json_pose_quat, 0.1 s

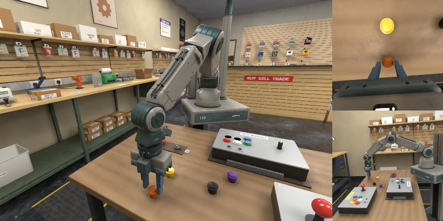R 571 -361 36, 1 0 -100, 56 83 1, 39. Base. Camera 929 -352 391, -95 10 -31, 11 99 -2
{"arm": {"position": [0.571, -0.361, 0.036], "rotation": [0.005, 0.295, 0.955, 0.001], "gripper": 0.039}, "base": [0.000, 0.000, 0.000]}

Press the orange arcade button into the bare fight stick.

{"arm": {"gripper": 0.000}}
